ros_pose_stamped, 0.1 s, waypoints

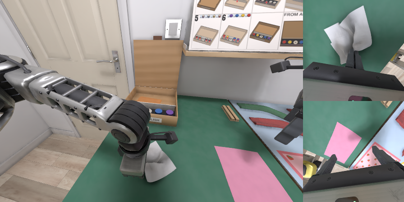R 330 -341 167, 0 0 -100, 61 -79 0, 110. L 289 46 27, 13 -2 -99, -99 6 -13, 2. Base. Head 3 33. Camera 129 4 366, 84 4 -55, 5 -100 0
right_pose: {position: {x: 0.3299, y: -0.3406, z: 0.1669}, orientation: {x: -0.946, y: -0.323, z: 0.000, w: 0.002}}
right_gripper: {position: 0.1095}
left_pose: {position: {x: 0.2886, y: 0.0460, z: 0.0275}, orientation: {x: -0.684, y: 0.727, z: -0.051, w: 0.040}}
left_gripper: {position: 0.0019}
base: {forward: 0.0000, left: 0.0000, turn_left: 0.000}
head: {pan: 0.051, tilt: 0.577}

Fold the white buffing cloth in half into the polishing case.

right_pose: {position: {x: 0.3306, y: -0.3410, z: 0.1661}, orientation: {x: -0.946, y: -0.323, z: 0.000, w: -0.003}}
right_gripper: {position: 0.1093}
left_pose: {position: {x: 0.2911, y: 0.0590, z: 0.0259}, orientation: {x: -0.661, y: 0.748, z: -0.046, w: 0.038}}
left_gripper: {position: 0.0017}
base: {forward: 0.0002, left: -0.0001, turn_left: 0.000}
head: {pan: 0.065, tilt: 0.577}
